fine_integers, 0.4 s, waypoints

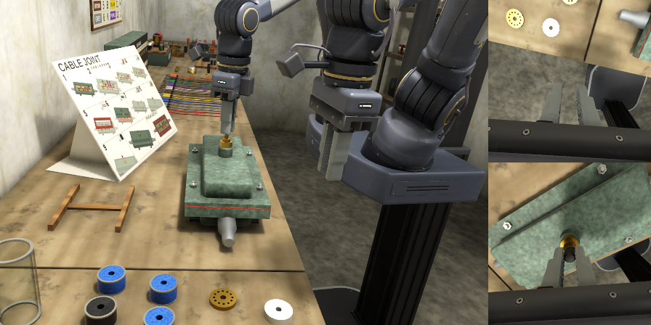R 473 112 171, 0 0 -100, -53 -85 0, 14. L 392 436 217, 0 0 -100, 0 -100 0, 18. Base. Camera 655 908 427, -25 -89 -38, -97 24 9
47282,11217,17130,30186,-8564,38,1371,39160,43567,21679,31400,-12,-33,1823,0,0,0

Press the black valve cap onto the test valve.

47280,11182,16961,31052,-4784,62,607,39161,43540,21687,31412,-13,-34,1823,-1,-9,0
